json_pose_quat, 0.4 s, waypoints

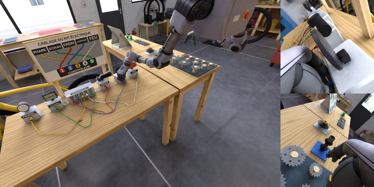R 397 -330 213, -1 2 -100, 100 0 -1, 96, tips 15 -12 123, 26 106 124, 5 106 125, -16 106 122, -40 102 103. L 517 393 49, 1 0 -100, 2 -100 0, 6, tips 14 -36 124, 21 -57 125, 5 -57 124, -12 -43 56, -28 -40 51. Base. Camera -397 788 672, 66 -41 -63, -58 -81 -7
{"right": {"position": [0.397, -0.330, 0.213], "rotation": [0.011, -0.708, -0.706, -0.006], "gripper": 0.096, "thumb": [0.015, -0.012, 0.123], "index": [0.026, 0.106, 0.124], "middle": [0.005, 0.106, 0.125], "ring": [-0.016, 0.106, 0.122], "little": [-0.040, 0.102, 0.103]}, "left": {"position": [0.517, 0.393, 0.049], "rotation": [0.001, 1.000, 0.010, 0.006], "gripper": 0.006, "thumb": [0.014, -0.036, 0.124], "index": [0.021, -0.057, 0.125], "middle": [0.005, -0.057, 0.124], "ring": [-0.012, -0.043, 0.056], "little": [-0.028, -0.040, 0.051]}, "base": [0.000, 0.000, 0.000]}

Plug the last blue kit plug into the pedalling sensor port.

{"right": {"position": [0.400, -0.330, 0.214], "rotation": [0.010, -0.708, -0.706, -0.007], "index": [0.026, 0.105, 0.124]}, "left": {"position": [0.524, 0.391, 0.051], "rotation": [0.003, 1.000, 0.007, 0.007], "gripper": 0.000, "thumb": [0.017, -0.057, 0.116], "index": [0.020, -0.048, 0.121], "middle": [0.005, -0.046, 0.120], "little": [-0.027, -0.040, 0.051]}}
